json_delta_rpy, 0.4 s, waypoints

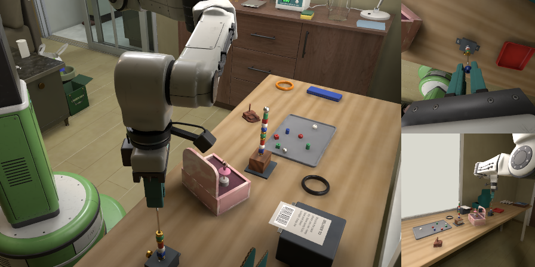R 182 -614 975, 0 0 -100, -44 -90 0, 15. Base. Camera 59 -1052 1413, 36 75 -56, 90 -43 0

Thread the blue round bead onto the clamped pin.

{"arm": {"position": {"x": 0.0, "y": 0.0, "z": -9.4}, "grip": 0.12}, "base": {"forward": 0.0, "left": -0.3, "turn_left": 0.0}}
